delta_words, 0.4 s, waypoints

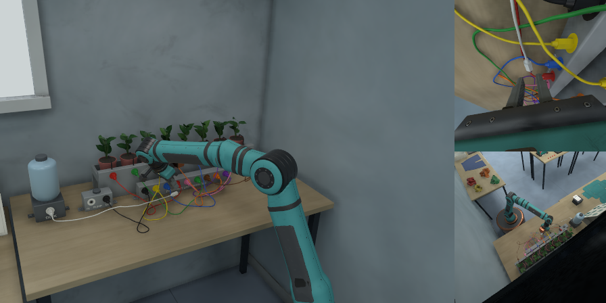R -185 827 1514, 37 85 37, -71 0 71, 24. Camera 910, 2 40 92, 100 -5 0

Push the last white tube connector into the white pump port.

R right 1 down 36 away 2 tipaway 2 tipright 2
